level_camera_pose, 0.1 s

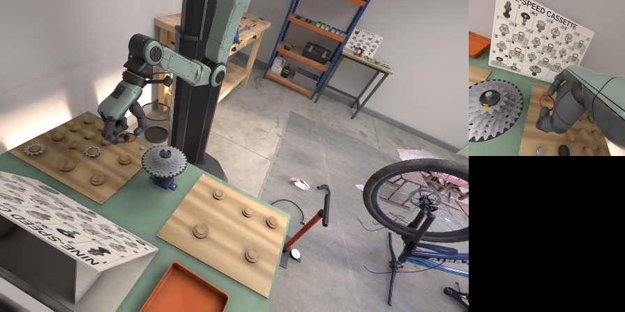R -198 498 506, 19 98 -9, -62 5 -79, 20, tips 22 29 129, 23 82 131, 8 53 81, -13 49 72. Base. Camera 637, 18 68 71, 97 -26 0
R450624376519598491438505421020t500500500i500500500m500500500r500500500 B500500500

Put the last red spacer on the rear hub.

R462620373520598492439506421017t500501499i500497499
